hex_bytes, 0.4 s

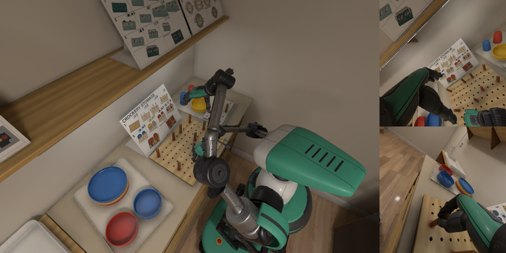R 90 926 538, -12 99 -9, -79 -15 -60, 6, tips 15 39 125, 22 56 125, 2 64 126, -10 40 66, -21 39 60. L 60 569 624, 0 100 0, 83 0 -55, 96, tips 15 12 123, 21 -106 124, 4 -106 125, -13 -107 122, -28 -104 102. Base. Camera 1895, 3 75 66, 100 -4 0

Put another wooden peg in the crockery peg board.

8047F67F1800800800E458107BE8038068418067F387481C800800800800800800800800800800800800000800800800800800800800800800800800800800800800800800800
